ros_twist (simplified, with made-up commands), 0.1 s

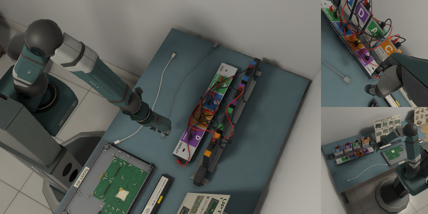R 177 -427 139, -4 15 -99, 23 -96 -16, 13, tips 15 27 124, 15 67 125, 7 43 74. Base. Camera -256 -774 1431, 36 27 -89, 47 -88 -7

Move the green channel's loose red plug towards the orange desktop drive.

twist: {linear: {x: -0.076, y: -0.193, z: -0.052}, angular: {x: -0.44, y: -0.17, z: -0.42}}
gripper: {position: 0.012}
thumb: {thumb_x: 0.000, thumb_y: 0.000, thumb_z: 0.000}
index: {index_x: 0.000, index_y: 0.000, index_z: 0.000}
middle: {middle_x: 0.000, middle_y: 0.000, middle_z: 0.000}
cmd_vel: {linear: {x: 0.000, y: 0.000}, angular: {z: 0.00}}
